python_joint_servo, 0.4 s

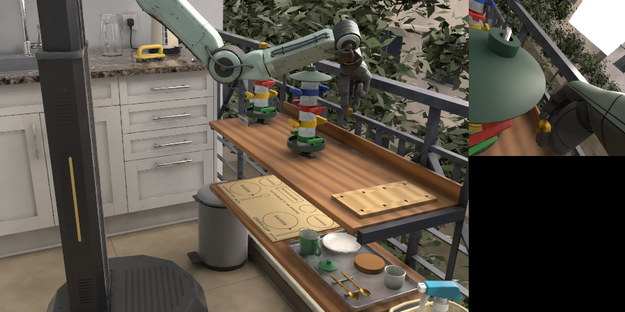R joints 23 40 72 34 -95 -61, 721 -144 172, 1 -1 -100, 69 72 0, 21, tips 20 35 149, 31 75 150, 8 75 150, -13 52 68. Torso joints 664. Base. Camera 78 -1511 570, 19 91 -36, 98 -20 1
arm.servo_j([0.407, 0.690, 1.265, 0.599, -1.666, -1.067])
arm.gripper.move(0.021)
arm.move_thumb(0.020, 0.035, 0.149)
arm.move_index(0.031, 0.075, 0.150)
arm.move_middle(0.008, 0.075, 0.150)
arm.move_ring(-0.013, 0.052, 0.068)
torso.move(0.664)
base.move(0.000, 0.000, 0.000)

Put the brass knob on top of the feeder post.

arm.servo_j([0.395, 0.694, 1.344, 0.604, -1.732, -0.996])
arm.gripper.move(0.006)
arm.move_thumb(0.021, 0.054, 0.143)
arm.move_index(0.030, 0.066, 0.147)
arm.move_middle(0.007, 0.066, 0.146)
